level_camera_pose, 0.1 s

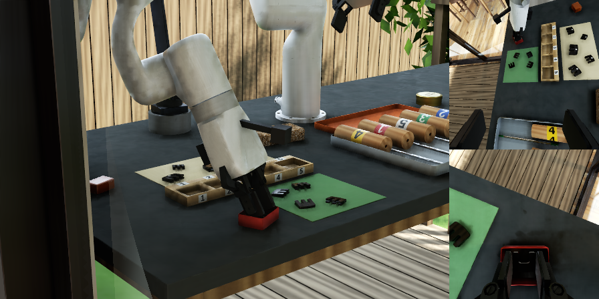R 47 431 1138, 40 89 -23, -50 0 -87, 29. L 258 186 1483, -35 71 -61, -63 31 71, 89. Camera 1270, 0 29 96, 100 1 0
R512608535540589477450500413029 L564546621465571439437531571089

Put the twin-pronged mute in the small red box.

R512608535540589477450500413000
